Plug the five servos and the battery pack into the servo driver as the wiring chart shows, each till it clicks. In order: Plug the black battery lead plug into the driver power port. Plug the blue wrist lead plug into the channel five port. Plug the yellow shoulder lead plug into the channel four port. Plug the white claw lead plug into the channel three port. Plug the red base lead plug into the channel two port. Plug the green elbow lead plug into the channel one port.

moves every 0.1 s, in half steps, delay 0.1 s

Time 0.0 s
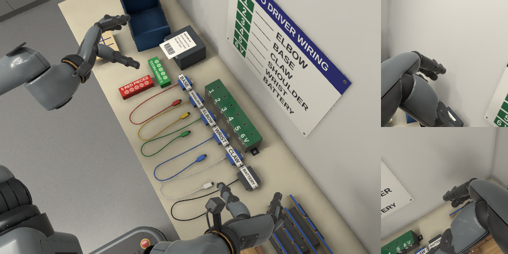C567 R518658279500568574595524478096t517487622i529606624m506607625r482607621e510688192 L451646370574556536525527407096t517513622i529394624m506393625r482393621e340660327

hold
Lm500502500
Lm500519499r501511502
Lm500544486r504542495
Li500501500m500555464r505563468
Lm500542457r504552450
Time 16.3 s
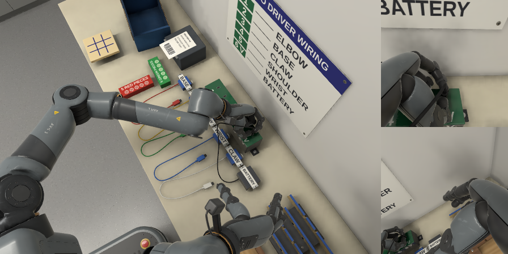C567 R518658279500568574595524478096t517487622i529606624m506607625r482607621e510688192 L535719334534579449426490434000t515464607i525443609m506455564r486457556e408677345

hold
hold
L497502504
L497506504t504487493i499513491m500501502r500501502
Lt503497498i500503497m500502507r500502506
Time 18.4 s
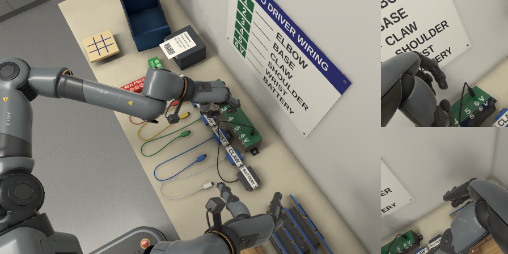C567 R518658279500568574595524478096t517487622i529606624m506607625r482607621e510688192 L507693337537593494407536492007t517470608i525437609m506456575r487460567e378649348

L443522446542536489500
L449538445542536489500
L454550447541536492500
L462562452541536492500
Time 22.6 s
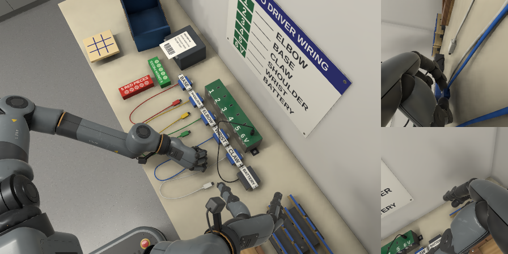C567 R518658279500568573595524478096t517487622i529606624m506607625r482607621e510688192 L495730322563572528435530569000t516466607i525442609m506456566r487459558e366675341

L511420508458468511500t502490496i499510495r500499498
L513422511456466511500t503488495i499512493m500499498r500499499
L517424516455466510500t503486493i499514491r500499499
L519424519455468510500t503488494i499512493
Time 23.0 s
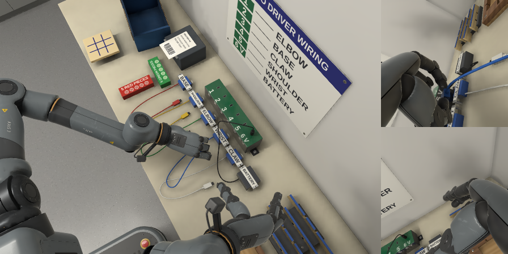C567 R518658279500568574595524478096t517487622i529606624m506607625r482607621e510688192 L498712324549586514417542536001t516466607i525442609m506455563r486458556e369660345

L523426522455468510500t504486493i499514492
L527430526456466512500t503490495i499510494
L532436531456466512500t502491496i499509495
L537442537455466510500t502490495i499510494
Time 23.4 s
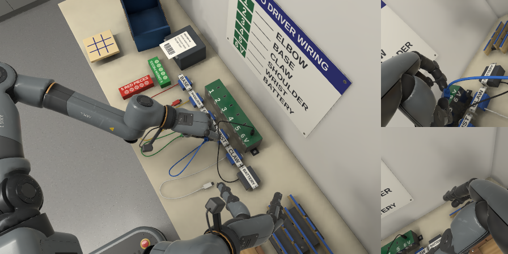C567 R518658279500568574595524478096t517487622i529606624m506607625r482607621e510688192 L503698329540592494408540501001t516466607i525442609m506455563r486457556e374647346

L545454542455468510500t503488495i499512493
L550464544455468510500t504486493i499514491
L556482543456466512500t503488495i499512493
L559502544456466512500t503486493i499514491e558532512
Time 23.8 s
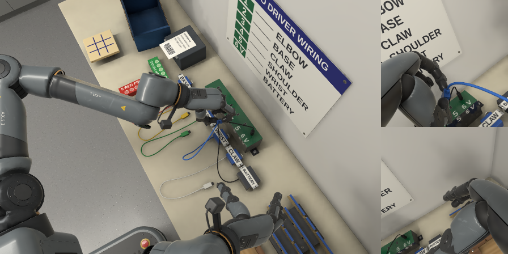C567 R518658279500568574595524478096t517487622i529606624m506607625r482607621e510688192 L512690336536590475408529472001t516466607i525442609m506455563r486457556e383649349

L557522540455468510500t504484492i499515490e561536509
L552540534455468510500t504482491i499517489e556540504
L544558524456466512500t505480489i499519487
L537566519458466511500
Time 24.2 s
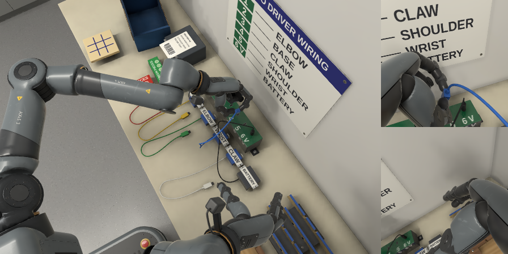C567 R518658279500568574595524478096t517487622i529606624m506607625r482607621e510688192 L525697343536580451418502443001t516466607i525442609m506455563r486457556e396658350

L526574511466472509500
L518576504476480506500
L509564500488490502500
L503548496t504484492i499515490
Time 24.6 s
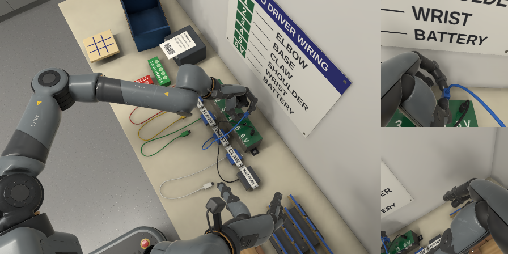C567 R518658279500568574595524478096t517487622i529606624m506607625r482607621e510688192 L530712344539571442427485433001t516466607i525442609m506455563r486457556e401667349

L501526497t503489495i499512493r500499499
Lt502491496i499509494r500499500
hold
Lr500500501
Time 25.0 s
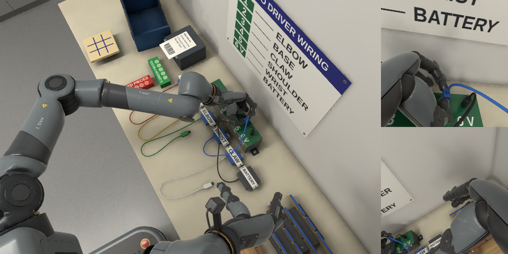C567 R518658279500568574595524478096t517487622i529606624m506607625r482607621e510688192 L531715343540571442427486433001t516466607i525442609m506455563r486456555e402668348

hold
hold
L500502500498502501500
L500506500497506499500
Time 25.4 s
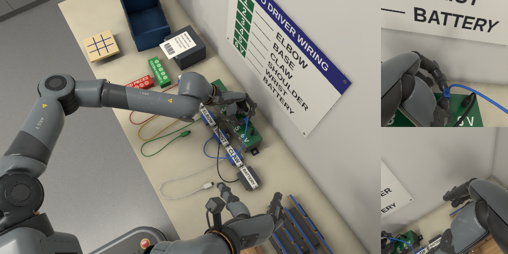C567 R518658279500568574595524478096t517487622i529606624m506607625r482607621e510688192 L530715343539571441427485433001t516466607i525442609m506455563r486456556e402668348

L499508498
L498508501
L500508500
L500508500
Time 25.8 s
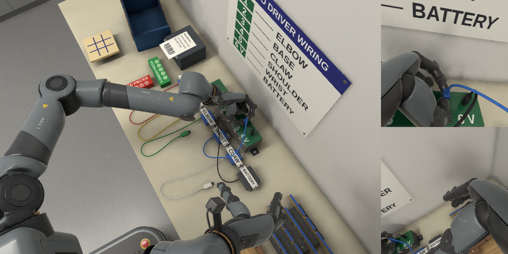C567 R518658279500568574595524478096t517487622i529606624m506607625r482607621e510688192 L530717343539570440426485435001t516466607i525442609m506455563r486456556e402669348

L500510500
L500510500
Lt503489495i499511494
L497508499t503487494i499513492m500500501
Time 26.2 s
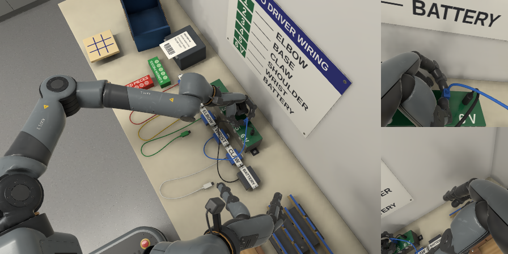C567 R518658279500568574595524478096t517487622i529606624m506607625r482607621e510688192 L531718343539570440425486435001t516466607i525442609m506455563r486456556e402670348

Lt504485493i499515491
L499508498499500503500t504483492i499516490
Lt504481490i499518488
Li499519488
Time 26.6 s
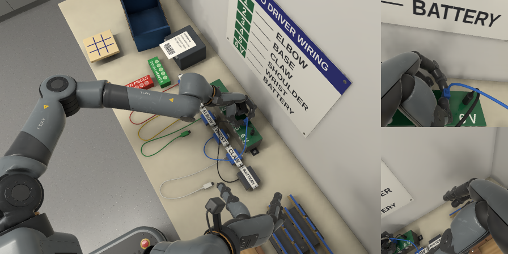C567 R518658279500568574595524478096t517487622i529606624m506607625r482607621e510688192 L531718343539570440426485435001t516466607i525442609m506455564r486456556e402670348

hold
hold
L497510499502506499500
L497514499504510498500
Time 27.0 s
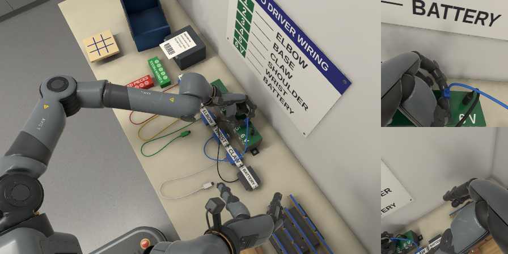C567 R518658279500568574595524478096t517487622i529606624m506607625r482607621e510688192 L531718343539570440425486435001t516466607i525442609m506455564r486456556e402670348

L497516499504508498500
L497520499502504499500
L497522499500502500500
L496524497500502500500
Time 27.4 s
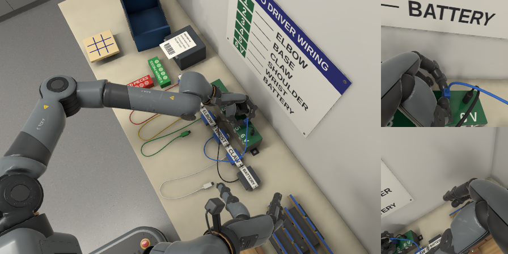C567 R518658279500568574595524478096t517487622i529606624m506607625r482607621e510688192 L531718343538570440422490439001t517466607i525442609m506455564r486456556e403670348

L496526497500502500500e500502500
L496528497501502502500
L496526497
L496528497
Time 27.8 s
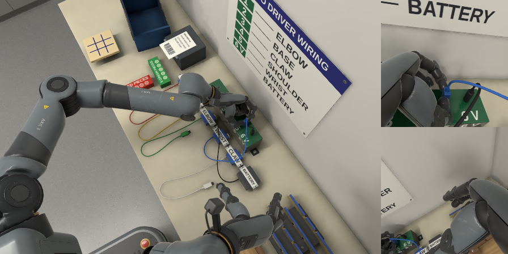C567 R518658278500568574595524478096t517487622i529606624m506607625r482607621e510688192 L530719343538571440421492439001t517466607i525441609m506455564r486456556e402670348

L496528497510500511500
L497524499519500515500
L497522499513500511500
L497520499505500506500
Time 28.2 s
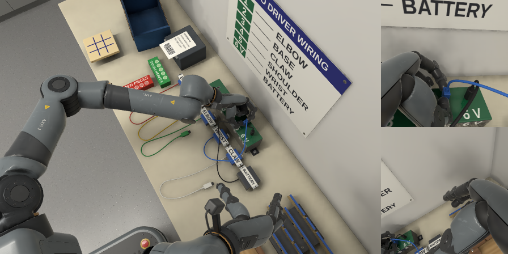C567 R518658278500568574595524478096t517487622i529606624m506607625r482607621e510688192 L530720343534578448421493439001t517466607i525441609m506455564r486457556e404669348

hold
hold
hold
L497514499
L497508499
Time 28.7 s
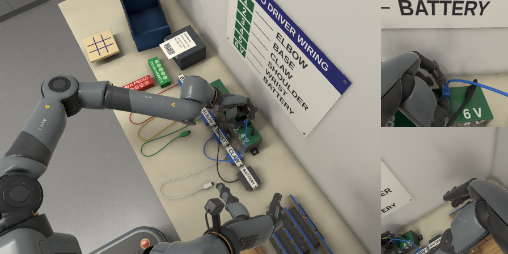C567 R518658279500568574595524478096t517487622i529606624m506607625r482607621e510688192 L530720343534579448421494439001t517466607i525441609m506455564r486456556e404669348

L497502499
L497500499
L497500499
hold
hold
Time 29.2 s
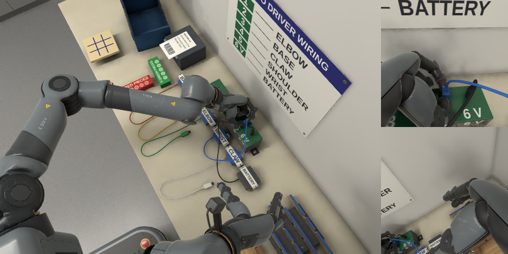C567 R518658279500568574595524478096t517487622i529606624m506607625r482607621e510688192 L530720343533579448421493439001t516465607i525441609m506455564r486456556e404669348

L497504499t502490495i499510494
L497506499t501500500i500501500
Lt500501500i500499500
Lt500502500i500498500
L500506500t499503500i500498500
L498500501t500503500i500498500
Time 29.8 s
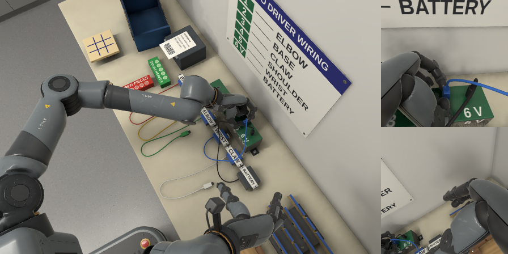C567 R518658279500568574595524478096t517487622i529606624m506607625r482607621e510688192 L530721343533579448421493439004t517467607i525439610m506455564r486457556e403669348

L493488508i500498500
L486476521
L476460528510508497500
L467450531523518492500m500501505r500502504
